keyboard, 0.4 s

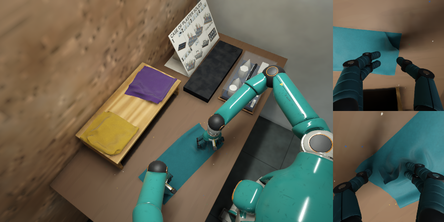R 183 1104 452, -1 100 -1, -99 -1 -10, 73, tips 0 -46 145, 12 45 146, -12 44 146. L -60 1020 225, 0 100 0, -68 0 -73, 35, tips 0 27 145, 12 -25 146, -12 -25 147. Base. Camera 1121, -3 86 51, 100 4 0

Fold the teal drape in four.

R> d6 f2 w1 z2 thumb 0 13 1 index 0 -11 2 middle 0 -11 1
